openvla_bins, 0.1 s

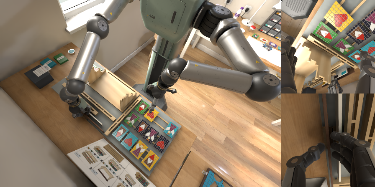R -351 117 837, -10 48 87, 63 -65 43, 11, tips 0 -15 145, 23 14 147, 0 13 147, -23 14 147. L 62 31 803, -29 46 84, -6 87 -50, 126, tips 0 76 145, 23 -74 147, 0 -74 147, -23 -74 147. Base. Camera 1742, 11 -50 -86

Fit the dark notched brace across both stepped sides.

127 129 129 128 128 128 22 128 128 128 128 128 128 128 128 128 128 128 128 128 128 128 128 128 128 255 128 128 128 128 128 128 128 128 128 128 128 128 128 128 128
